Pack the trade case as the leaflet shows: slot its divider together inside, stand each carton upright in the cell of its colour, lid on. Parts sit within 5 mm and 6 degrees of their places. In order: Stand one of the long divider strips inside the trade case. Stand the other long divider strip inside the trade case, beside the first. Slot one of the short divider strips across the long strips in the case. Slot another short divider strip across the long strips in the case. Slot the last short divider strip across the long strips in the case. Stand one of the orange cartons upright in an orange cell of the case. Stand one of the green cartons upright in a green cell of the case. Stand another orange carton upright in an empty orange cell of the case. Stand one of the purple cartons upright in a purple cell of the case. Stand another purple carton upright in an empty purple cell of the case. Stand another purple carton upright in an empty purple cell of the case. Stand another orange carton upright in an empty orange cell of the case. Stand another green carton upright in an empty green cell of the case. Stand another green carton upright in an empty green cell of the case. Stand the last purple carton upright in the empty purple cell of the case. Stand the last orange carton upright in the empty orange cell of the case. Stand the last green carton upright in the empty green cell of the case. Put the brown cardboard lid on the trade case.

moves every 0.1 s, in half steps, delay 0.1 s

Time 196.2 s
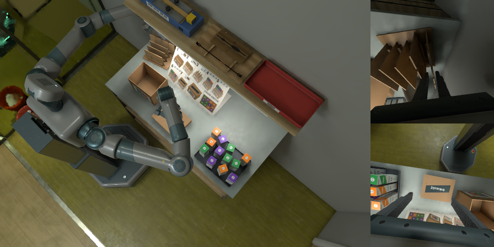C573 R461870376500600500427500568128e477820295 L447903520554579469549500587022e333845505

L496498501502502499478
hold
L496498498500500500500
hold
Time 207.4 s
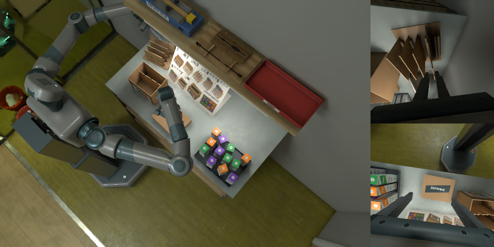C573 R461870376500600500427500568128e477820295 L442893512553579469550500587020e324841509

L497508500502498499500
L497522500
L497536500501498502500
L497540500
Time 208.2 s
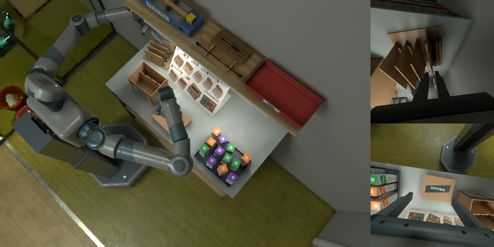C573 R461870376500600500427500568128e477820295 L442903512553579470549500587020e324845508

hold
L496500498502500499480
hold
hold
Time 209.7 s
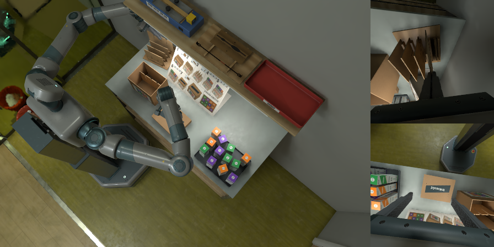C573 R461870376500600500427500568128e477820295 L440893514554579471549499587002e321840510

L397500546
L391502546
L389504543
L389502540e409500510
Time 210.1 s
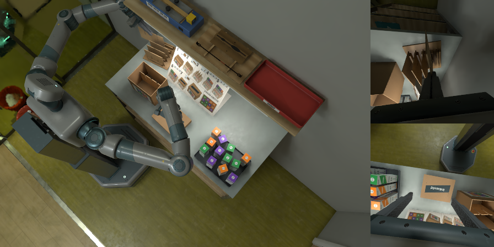C573 R460870376500600500427500568128e477820295 L423893522554579470549500587002e305841514

L390502534e409494507
L390500527e408498502
L393494515e412498500
L399488497
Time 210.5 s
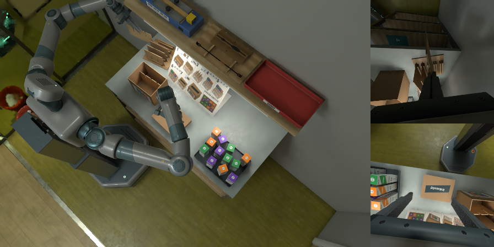C573 R460870376500600500427500568128e477820295 L403893529554579470549500587002e287840516

L415478475
L433470453498500501500
L456456430
L476446413498500501500
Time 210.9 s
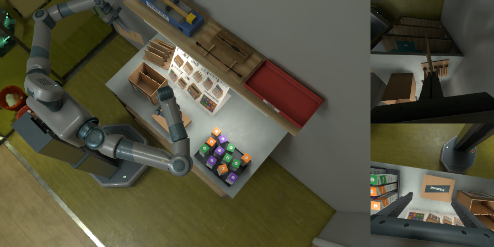C573 R460869376500600500427500568128e477820295 L387890526554579471548500588002e271839515

L496434400e479470499
L512428395498500501500e502466503
L526424396e518466507
L534424400e535466509
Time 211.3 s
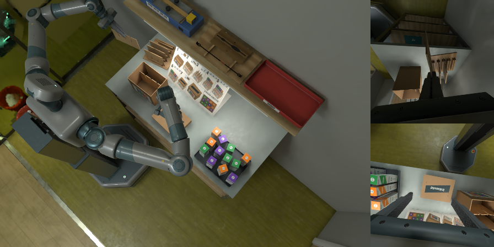C573 R460869376500600500427500568128e477820295 L385879509554579471548500588002e265834514

L540422404
L545418407
L547418411
L550418411497498500500
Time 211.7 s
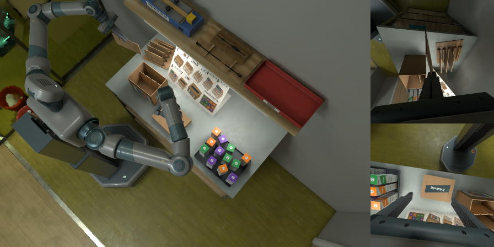C573 R460870376500600500427500568128e477821295 L392865492553579471548501588002e273827516

L552422410
L555428407
L555438405e588450496
L554450400
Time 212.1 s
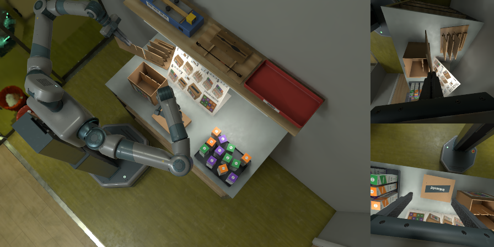C573 R460870376500600499427500568128e477821295 L402852476553579470547502588002e286819517

L551470395
L544492393500500500500
L537516391
L533536392
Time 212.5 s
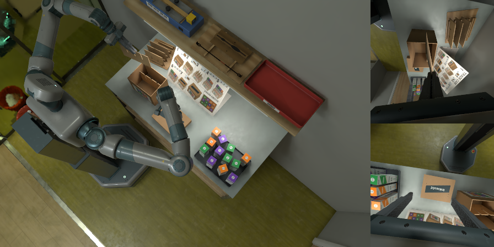C573 R460870376500600500427500568128e477820295 L412845457553579470547502588002e303812515

L525552398e572506485
L516560412e565518486
L508554438e545524490
L504542462e532526493
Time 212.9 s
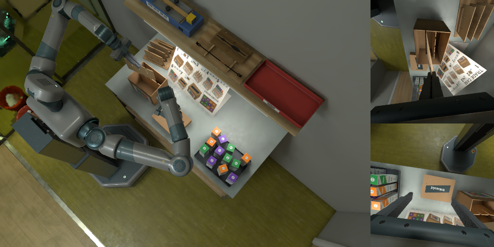C573 R461870376500600500427500568128e477820295 L418854439553579471547501588002e317812512

L499524483e512514499
Le503504500
hold
hold
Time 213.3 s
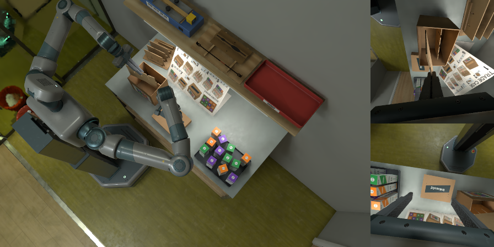C573 R461870376500600500427500568128e477820295 L418860434553579470547502588002e320815511

L496508498498500501500
L498520497
L498536497498502501500
L497550500500504500500
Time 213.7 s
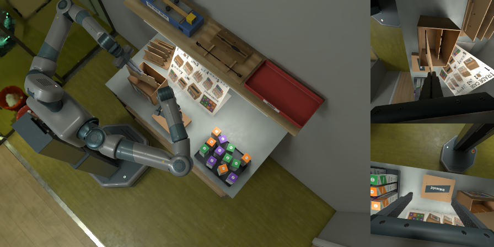C573 R461870376500600500427500568128e477820295 L418861433553579470547503588002e321816511

L497570500500506500500
L496588501500508500500
L496600498500510500500
L497602500500512500500
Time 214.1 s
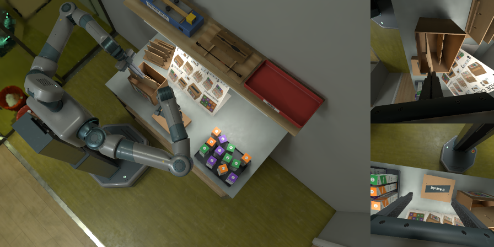C573 R461870376500600500427500568128e477820295 L418873433551580468550503587002e321824511

L497604500500514500500
L496598498500512500500e495564496
L494584499502510499500e495550496
L494566499502506499500
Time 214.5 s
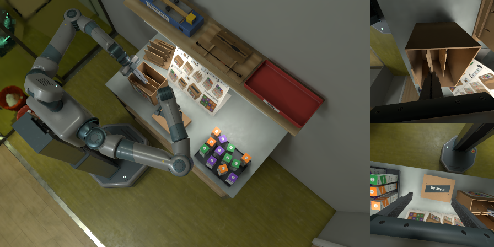C573 R461870376500600500427500568128e477820295 L419892433548580463557504582002e320838511

L497546500
L497534500500502500500
hold
L497506500
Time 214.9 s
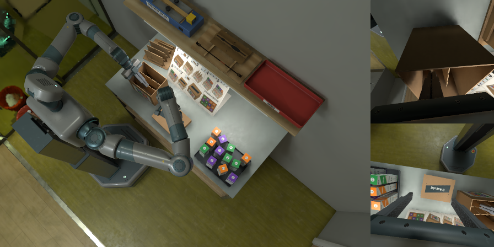C573 R460870376500600500427500568128e477820295 L418903433547580462559503581002e319844510

hold
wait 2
L497500500
L496502501499500498500
hold
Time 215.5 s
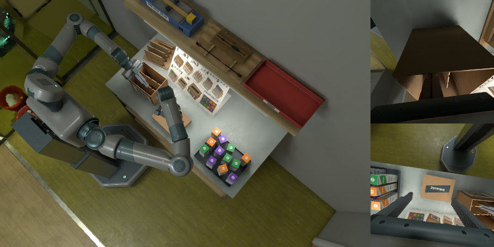C573 R461870376500600500427500568128e477820295 L418904433547580462560503580002e319844510

hold
hold
L496500501500500500514
hold
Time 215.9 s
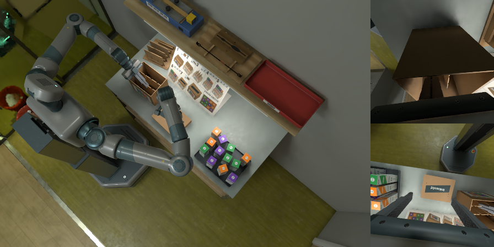C573 R460870376500600500427500568128e477820295 L418904433548579462560503580002e319845510

hold
L497498500
hold
hold
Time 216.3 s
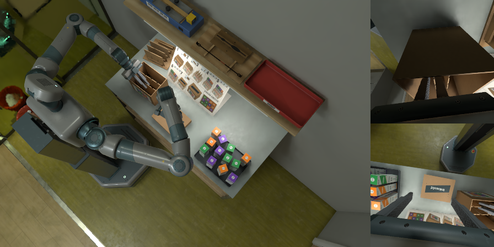C573 R461870376500600500427500568128e477820295 L418905433548579462560503580016e318845510

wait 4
L497480500
L497458500
L497430500
L497410500
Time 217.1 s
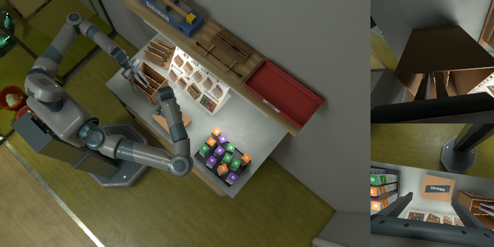C573 R461870376500600500427500568128e477820295 L418902433548579462560503580016e319843511

L496398501
L494396505502500503500e504424505
Re501500504 L483402523510500513500e508406501
L473414546518498524503
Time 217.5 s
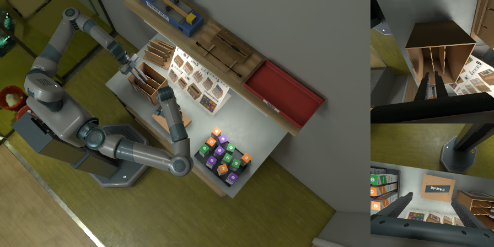C573 R461870376500600500427500568128e477820295 L418885434547580462559503580016e319832512

L460442566524498532500
L455466575529496538500
L449500577530496542500
L445522575531496544500
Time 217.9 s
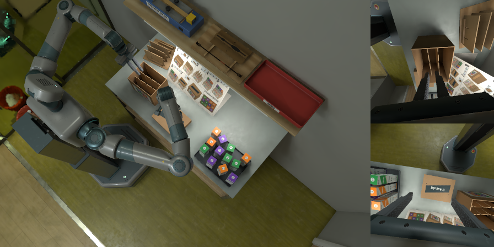C573 R461870376500600500427500568128e477820295 L412873444533591474558502582019e321815511

L443540574533496546500e541464478
L444548568533496546503e547470476
L447554566534496547500e555478473
L450556563534496547500
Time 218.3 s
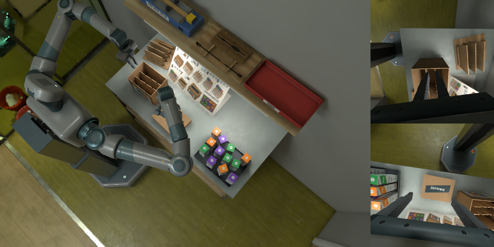C573 R461870376500600500427500568128e477820295 L403879457507600493555502583022e327807507

L458554563533496546500
L466552564533496546500
L480546563529496544500
L499538561526498540500
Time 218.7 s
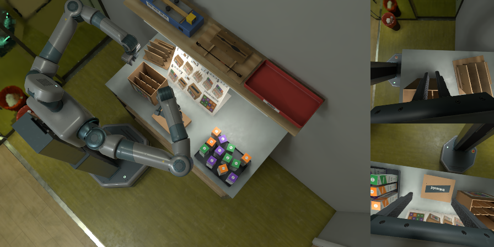C573 R461870376500600500427500568128e477820295 L395889469477597513552501585022e338807502

L528526559524498537500e594516438
L552516558523498533500e606504418
L580502555520498525500e612512406
L597492551513500517500e605528404
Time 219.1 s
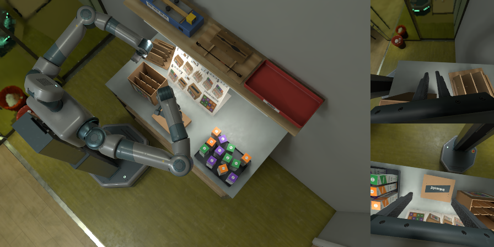C573 R460870376500600499427500568128e477820295 L399895480454585525550502586022e354809491

L601488543509500511500e595542404
L599486537506502505500
L579492527
L559498518504502499500
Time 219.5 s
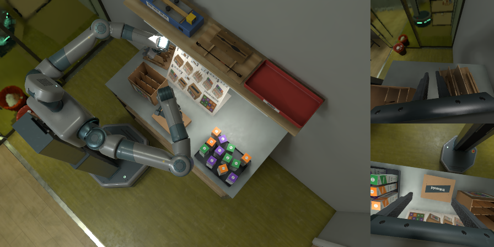C573 R461870376500600500427500568128e477820295 L417893489445578530549501587022e372815475

L533502510
hold
hold
hold
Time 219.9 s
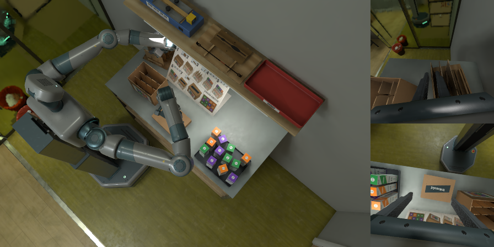C573 R461870376500600500427500568128e477820295 L425893491445578531550500587022e379821465

hold
L497510500
L497524500500498500500
L497538500
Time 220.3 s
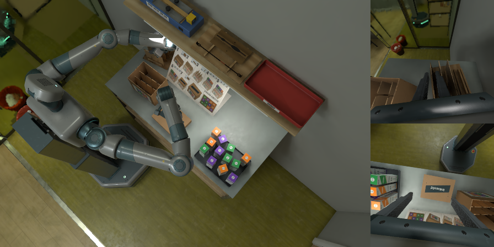C573 R460870376500600500427500568128e477820295 L425894491446578532550500587022e379821465

L496542501
L494540499
L494534499
L496522498
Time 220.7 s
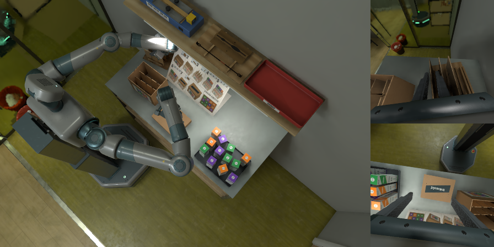C573 R461870376500600500427500568128e477820295 L425901491445577531549500587022e380827464

hold
hold
hold
L494498499499500498478
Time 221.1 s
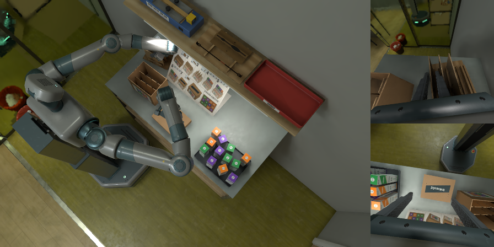C573 R461870376500600500427500568128e477820295 L425904491445578531549500587022e380829464

hold
hold
hold
hold
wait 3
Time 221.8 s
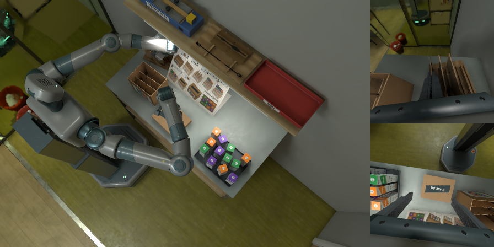C573 R461870376500600500427500568128e477820295 L425904491445578531549500587002e379828464

hold
L494498499
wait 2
L494486499
L494470499
L496450498e504472495
L495440496500502500500e505464496
